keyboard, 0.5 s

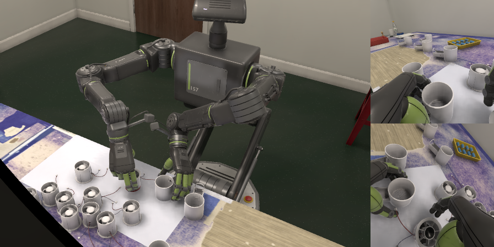R -152 882 901, 9 96 25, 14 24 -96, 73, tips 15 2 124, 23 90 125, 6 90 125, -10 41 64, -21 39 59. L -37 918 876, -39 83 -40, -53 15 83, 85, tips 19 4 124, 22 -98 125, 4 -93 126, -12 -88 122, -29 -94 108. Camera 941, 1 60 80, 100 -2 0

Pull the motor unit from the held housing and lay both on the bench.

R> r16 x3 thumb 0 2 0 ring 0 -1 2 L> d5 r16 w9 x5 thumb -1 -3 0 index 0 2 0 ring 0 -3 -1
